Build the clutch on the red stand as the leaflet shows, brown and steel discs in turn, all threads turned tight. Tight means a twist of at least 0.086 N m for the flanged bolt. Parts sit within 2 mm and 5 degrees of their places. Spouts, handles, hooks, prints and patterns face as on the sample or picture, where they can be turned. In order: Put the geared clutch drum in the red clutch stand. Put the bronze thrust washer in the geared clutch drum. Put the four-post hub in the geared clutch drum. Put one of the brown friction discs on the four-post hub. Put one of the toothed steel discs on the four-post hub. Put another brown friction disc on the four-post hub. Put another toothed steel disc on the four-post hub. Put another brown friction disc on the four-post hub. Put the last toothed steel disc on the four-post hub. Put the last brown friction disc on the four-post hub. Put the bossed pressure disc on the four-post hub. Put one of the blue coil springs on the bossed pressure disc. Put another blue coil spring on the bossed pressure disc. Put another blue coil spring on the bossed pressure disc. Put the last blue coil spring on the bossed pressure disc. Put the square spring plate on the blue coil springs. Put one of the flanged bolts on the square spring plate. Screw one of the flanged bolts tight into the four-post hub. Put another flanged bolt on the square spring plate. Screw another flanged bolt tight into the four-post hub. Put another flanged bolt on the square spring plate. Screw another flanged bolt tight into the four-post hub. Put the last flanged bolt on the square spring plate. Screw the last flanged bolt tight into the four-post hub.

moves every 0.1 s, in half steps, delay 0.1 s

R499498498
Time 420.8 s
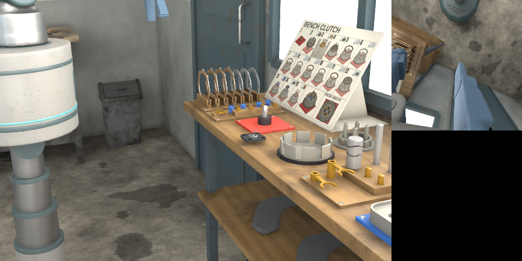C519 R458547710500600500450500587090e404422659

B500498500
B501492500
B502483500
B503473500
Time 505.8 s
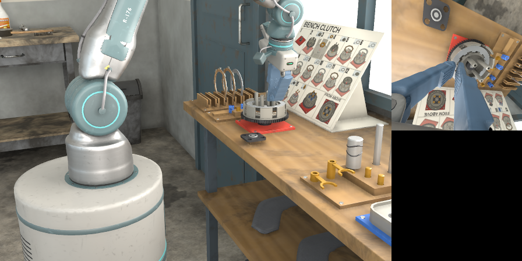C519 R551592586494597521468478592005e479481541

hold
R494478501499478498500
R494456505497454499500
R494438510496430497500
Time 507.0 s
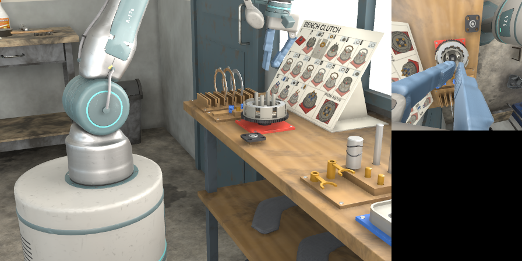C519 R547570595485599499402485485005e478483549

R487514537503406496500
R487528533503404496500
R490536529503404496500
R491542527504406498500
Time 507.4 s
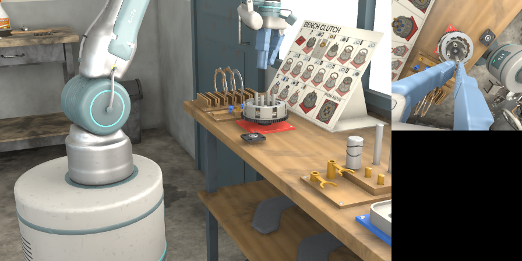C519 R545574603491599491433488426005e477484554

R492548521504406498500
R494556516504406498500
R495560513504412498500
R496552511504430500500
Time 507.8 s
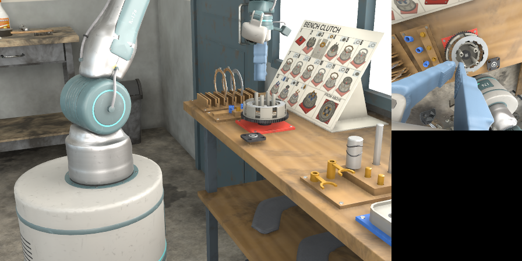C519 R544585608499600490494490401005e478485557

R497538508504450500500
R498520501502474499500
hold
R499498498
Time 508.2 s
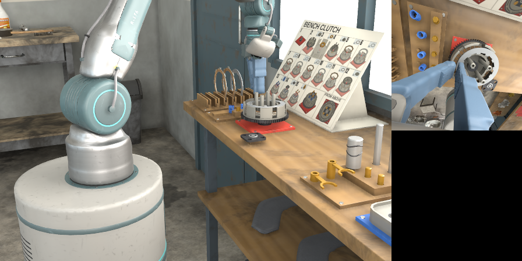C519 R544593609502600492524492403005e478486558

hold
hold
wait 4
R501510497499500503500
R501522497
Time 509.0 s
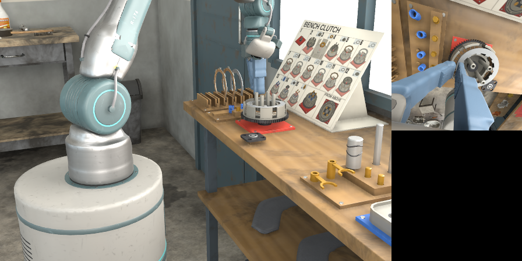C519 R544593609502600492524492403005e479486559

R499524498499500503500
R497514499
R496504502498500501500
R497500504
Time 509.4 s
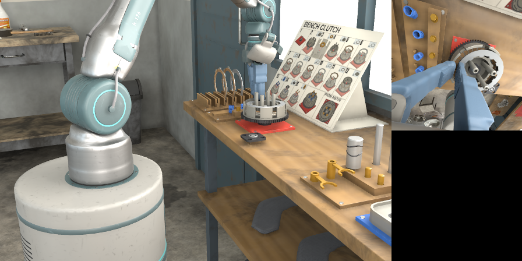C519 R544597609500600491524491403005e480488560

R498498505
R497498504
hold
hold
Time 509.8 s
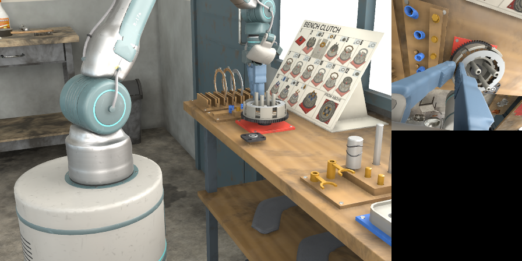C519 R543597611500600490524491403005e481488561

hold
R499482498502500499500
R499468498
R499458498
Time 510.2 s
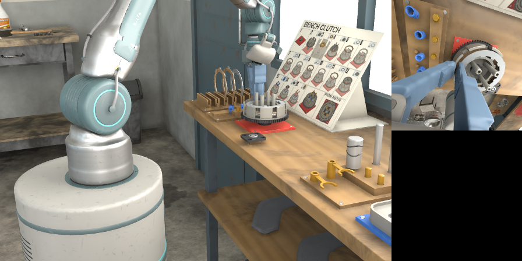C519 R543595611500600491524491403005e479487560

R499462498
R501476497
R499490498
R499498498
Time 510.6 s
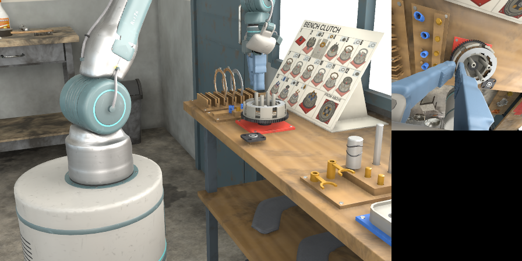C519 R544590610500600491524491403005e478486559

hold
R498496496500504500500
R499484489500526500500
R502470481500552500500
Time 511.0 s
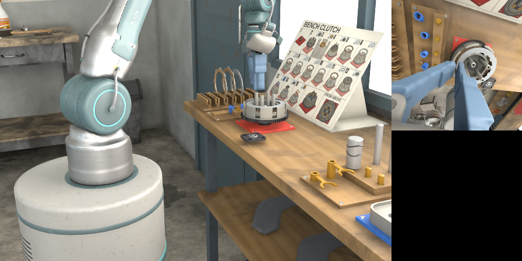C519 R543589610500600491521491403005e478486559

R506466475499576498500
R506470471497588499500
R507478468497594499500
R506482466499594498500
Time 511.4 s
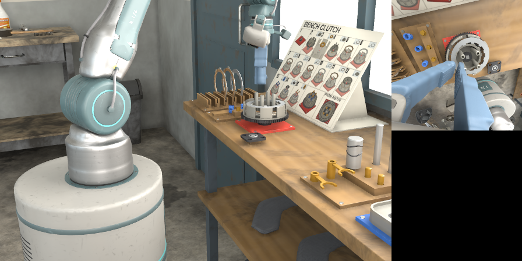C519 R545583606495599491467490406005e478485555

R506488466499594498500
R505492469502594499500
R506496471502594499500
R508496470501594497500
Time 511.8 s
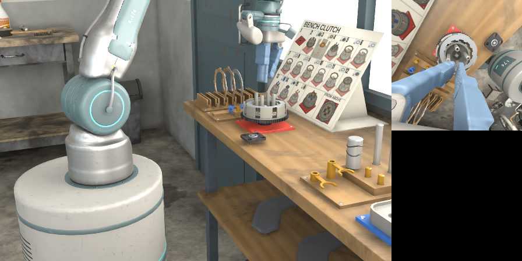C519 R546582599491600496416491447005e478483551

R508498470499594498500
R506504471500594500500
R507508472502594499500
R507508472502594499500
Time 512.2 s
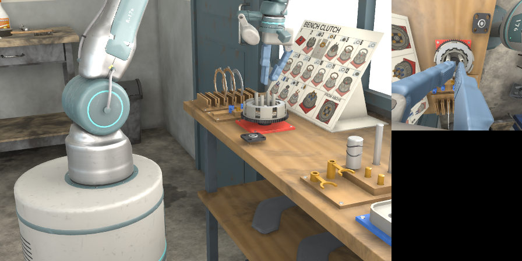C519 R548582593491600502401491512005e478482547

R507510472502594499500
R507516472502594499500
R507524472502594499500
R506528475500590500500
